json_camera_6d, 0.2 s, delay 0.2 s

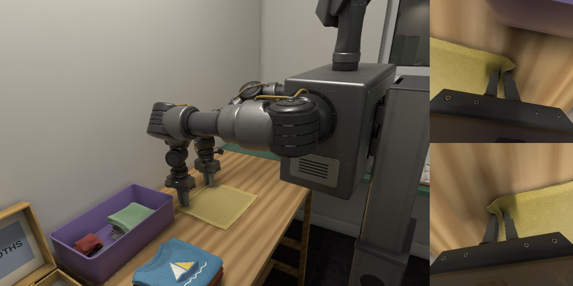R -24 188 1278, 10 94 33, 82 11 -57, 15. L -124 245 1147, 10 94 33, -82 -11 57, 14. Base. Camera 662, -4 -93 -37
{"right": {"position": [-0.024, 0.188, 1.278], "rotation": [0.570, -0.326, 0.754, 0.816, 0.114, -0.567], "gripper": 0.015}, "left": {"position": [-0.124, 0.245, 1.147], "rotation": [-0.569, 0.326, -0.755, -0.817, -0.114, 0.566], "gripper": 0.014}, "base": [0.000, 0.000, 0.000]}

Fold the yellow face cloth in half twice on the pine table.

{"right": {"position": [-0.024, 0.190, 1.278], "rotation": [0.570, -0.329, 0.753, 0.815, 0.111, -0.568], "gripper": 0.008}, "left": {"position": [-0.124, 0.246, 1.147], "rotation": [-0.569, 0.328, -0.754, -0.816, -0.111, 0.567], "gripper": 0.007}, "base": [0.000, 0.000, 0.000]}
